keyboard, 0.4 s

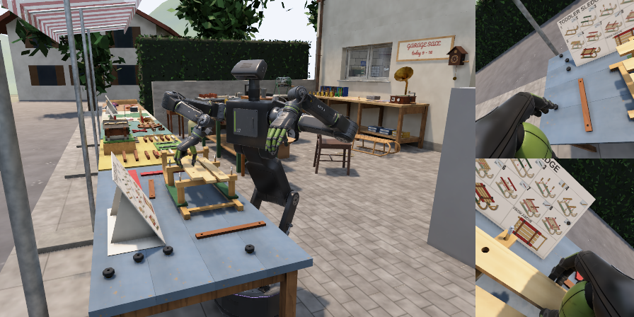R -246 420 1497, -2 100 0, -93 -2 -37, 39, tips 14 16 124, 24 70 125, 6 71 125, -10 42 56, -22 42 51. L 158 281 1272, 0 100 0, 69 0 72, 96, tips 15 12 123, 21 -106 124, 4 -106 125, -13 -107 122, -28 -104 102. Base. Camera 592, 0 25 97, 100 0 0

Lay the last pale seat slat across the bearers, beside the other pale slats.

R> f3 x14
